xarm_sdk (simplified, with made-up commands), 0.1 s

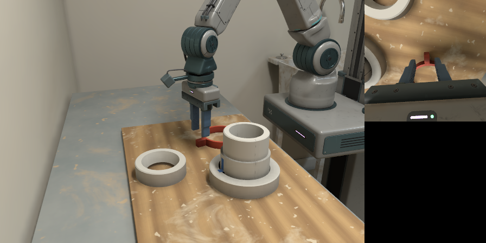R 496 171 66, 0 0 -100, 28 -96 1, 40. Base. Camera 703 919 416, -19 -90 -39, -97 22 -3
arm.set_servo_cartesian([496.4, 171.5, 65.6, 179.7, 0.0, 16.2])
arm.set_gripper_position(308)
base.move(0.0, 0.0, 0.0)

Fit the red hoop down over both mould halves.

arm.set_servo_cartesian([496.6, 169.5, 60.6, 179.6, -0.1, 15.7])
